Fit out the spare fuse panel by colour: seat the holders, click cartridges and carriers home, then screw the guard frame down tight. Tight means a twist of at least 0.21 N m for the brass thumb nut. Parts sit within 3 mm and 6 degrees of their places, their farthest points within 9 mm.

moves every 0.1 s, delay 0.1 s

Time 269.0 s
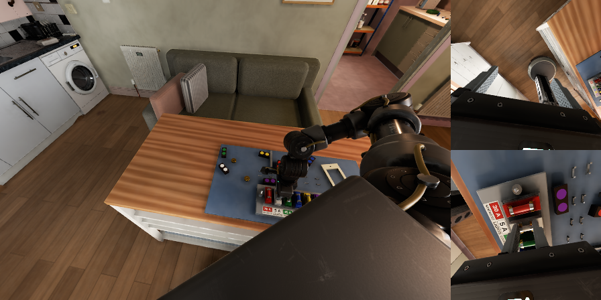C550 R556669330500600500516500599027e608571342 L355546269500600500587500548110e380478211 E471550

hold
R500499499
R499491500
R495483503500501500500
R482484513500506500500
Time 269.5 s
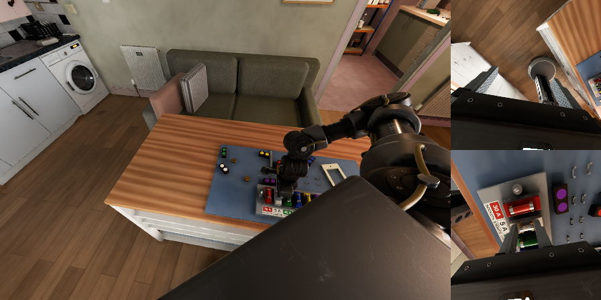C550 R556668330500600500516500599034e608570342 L355546269500600500587500548110e380478211 E471550

R468490522500512500506
R458496529500516500500e459499525
R455499531499518500500
R454500532500518500500
R455500531500517500500
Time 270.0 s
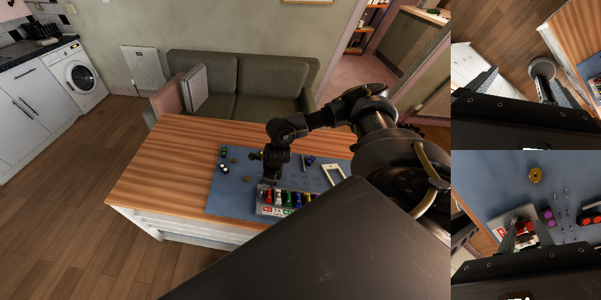C550 R540664341500600500536500593040e594569351 L355546269500600500587500548110e381478211 E471550

R455499531500517500500
R455500531500518500500
R455500531501517500500
R455500531501517500500
R456501530500517500500e456500506
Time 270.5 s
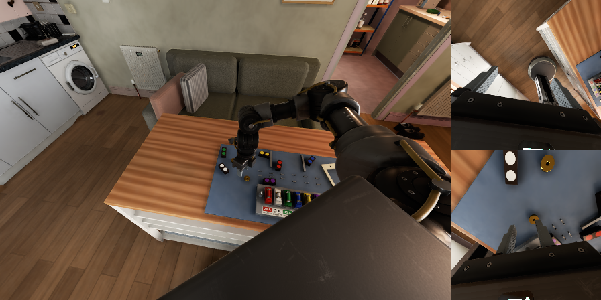C550 R514664358500600500565500576040e567571359 L355545269500600500587500548110e380478211 E471550

R459503529500516500500
R467508523501512500500
R476513516501508500500
R487514509
R496511504
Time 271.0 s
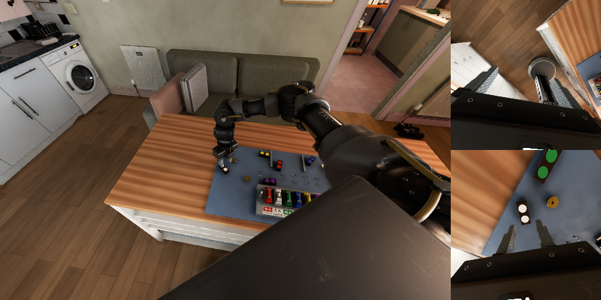C550 R498667369501600499580500560040e551572359 L355546269500600500587500548110e381478211 E471550

R500506501
hold
R500500500
hold
hold
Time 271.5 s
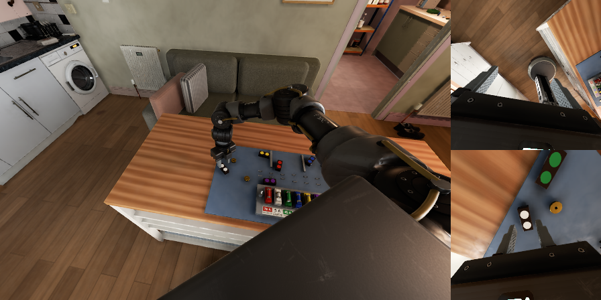C550 R496670371500600500580500559040e549574359 L355545269500600500587500548110e380478211 E471550

R500508500
R501517500
R501522499
R500521500
R500516500
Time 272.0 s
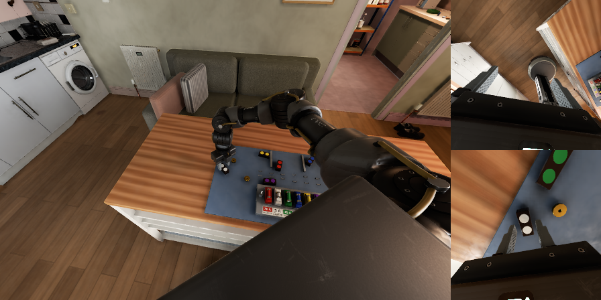C550 R496677370501600500580500559040e547579358 L355545269500600500587500548110e380478211 E471550

R499510500
R500505500
hold
hold
R500499500500500501460
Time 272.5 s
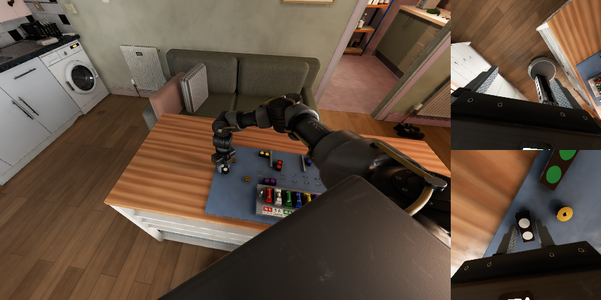C550 R496680371500600500580500559040e547581357 L355546269500600500587500548110e380478211 E471550

hold
hold
hold
hold
hold
R501490500
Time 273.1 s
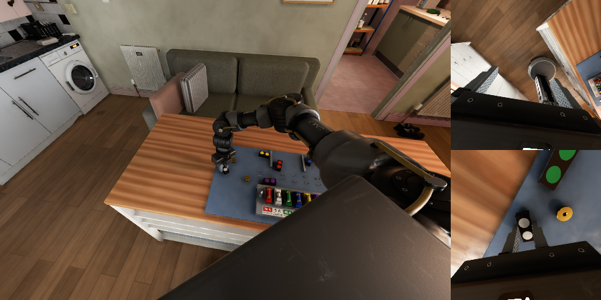C550 R496680371500600500580500559025e547580357 L355546269500600500587500548110e380478211 E471550

R502478499500501500500
R510466493500504500500
R520461486500507500500
R533469478500512500500e537478504
R542482471500516500500e542481501
